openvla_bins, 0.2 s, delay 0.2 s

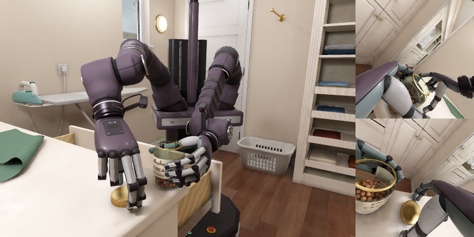R -106 147 494, -1 98 22, 48 20 -86, 85, tips 15 -8 140, 24 92 140, 6 92 140, -9 32 70, -22 32 63. L -36 91 549, -91 19 -36, -40 -21 89, 98, tips 15 15 139, 21 -99 141, 4 -98 140, -13 -99 136, -28 -102 121. Camera 1134, 1 -97 -22

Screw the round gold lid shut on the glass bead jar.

128 128 128 128 128 128 190 128 128 128 128 128 128 128 128 128 128 128 128 128 128 128 127 128 128 128 128 128 218 128 128 128 128 128 128 128 128 128 128 128 128 128 128 128
